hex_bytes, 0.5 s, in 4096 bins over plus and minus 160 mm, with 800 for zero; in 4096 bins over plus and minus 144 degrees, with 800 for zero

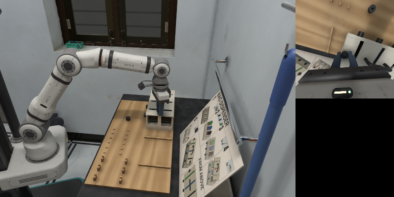R 57 603 889, 0 100 0, -26 0 96, 24. Base. Camera 1551, 0 51 86, 100 0 0

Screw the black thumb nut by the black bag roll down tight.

7FF7FF80E800800803A58800800800
